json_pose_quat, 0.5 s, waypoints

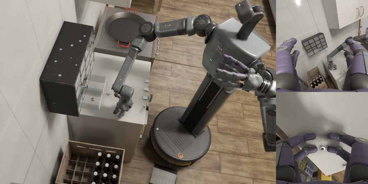R 588 -277 846, 2 -5 -100, -97 -26 0, 29, tips 22 -25 156, 22 24 156, -22 24 155, -22 -24 155. L 405 108 1633, 38 -92 -7, -88 -33 -34, 151, tips 22 88 176, 22 -88 176, -22 -88 176, -22 88 176. Camera 1226 370 2448, -43 -37 -82, -78 62 13
{"right": {"position": [0.588, -0.277, 0.846], "rotation": [0.014, 0.794, -0.607, 0.020], "gripper": 0.029, "thumb": [0.022, -0.025, 0.156], "index": [0.022, 0.024, 0.156], "middle": [-0.022, 0.024, 0.155], "ring": [-0.022, -0.024, 0.155]}, "left": {"position": [0.405, 0.108, 1.633], "rotation": [0.277, 0.528, -0.506, 0.623], "gripper": 0.151, "thumb": [0.022, 0.088, 0.176], "index": [0.022, -0.088, 0.176], "middle": [-0.022, -0.088, 0.176], "ring": [-0.022, 0.088, 0.176]}}

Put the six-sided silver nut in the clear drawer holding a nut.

{"right": {"position": [0.587, -0.278, 0.842], "rotation": [0.015, 0.794, -0.607, 0.021], "gripper": 0.020, "thumb": [0.022, -0.020, 0.156], "index": [0.022, 0.019, 0.155], "middle": [-0.022, 0.020, 0.156], "ring": [-0.022, -0.020, 0.156]}, "left": {"position": [0.406, 0.108, 1.633]}}
